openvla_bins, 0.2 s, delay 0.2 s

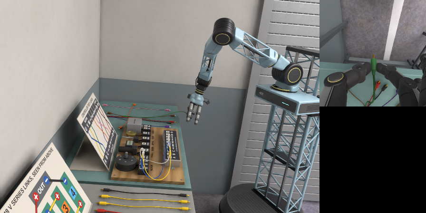R 206 69 2167, -36 90 24, 10 29 -95, 6, tips 0 -14 175, 30 106 171, 0 15 178, -30 107 170. Base. Camera 1612, 8 -94 -32

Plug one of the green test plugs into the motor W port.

113 89 115 129 132 126 0 128 128 128 128 127 129 128 128 128 128 127 128 128 128 128
